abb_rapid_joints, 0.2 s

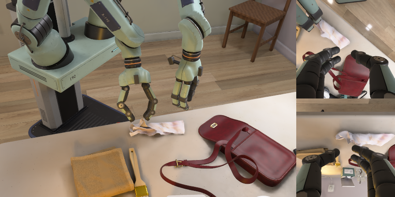R joints -9 33 7 128 -103 54 31, 552 -213 87, 38 -32 -87, 69 72 4, 33, tips 0 -29 176, 15 27 178, -15 27 178. L joints -9 66 40 65 -82 89 -62, 673 -87 130, 5 -5 -100, 1 100 -5, 30, tips 0 27 177, 15 -26 178, -15 -25 178. Torso joints 430. Camera 959 -828 790, -40 65 -64, 84 54 4
T_ROB_R: MoveAbsJ [-9.0,32.9,7.4,128.3,-103.0,54.3,31.0], vmax, fine, tool0;
T_ROB_R: g_MoveTo 32.7;
T_ROB_R: Set_thumb [0.0,-28.5,176.5];
T_ROB_R: Set_index [15.2,26.9,178.4];
T_ROB_R: Set_middle [-15.2,26.6,177.8];
T_ROB_L: MoveAbsJ [-8.9,65.7,40.4,65.4,-81.6,89.0,-61.8], vmax, fine, tool0;
T_ROB_L: g_MoveTo 29.9;
T_ROB_L: Set_thumb [0.0,26.9,176.6];
T_ROB_L: Set_index [15.2,-25.5,178.1];
T_ROB_L: Set_middle [-15.2,-25.5,178.0];
Set_torso [430.0];

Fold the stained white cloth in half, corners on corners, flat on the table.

T_ROB_R: MoveAbsJ [-1.5,31.2,10.8,122.8,-85.0,48.5,11.2], vmax, fine, tool0;
T_ROB_R: Set_thumb [0.0,-28.4,176.5];
T_ROB_R: Set_index [15.2,26.8,178.5];
T_ROB_R: Set_middle [-15.2,27.6,178.3];
T_ROB_L: MoveAbsJ [-8.9,65.7,40.4,65.3,-81.6,89.1,-61.9], vmax, fine, tool0;
T_ROB_L: g_MoveTo 29.8;
T_ROB_L: Set_index [15.2,-25.9,178.1];
T_ROB_L: Set_middle [-15.2,-25.1,177.9];
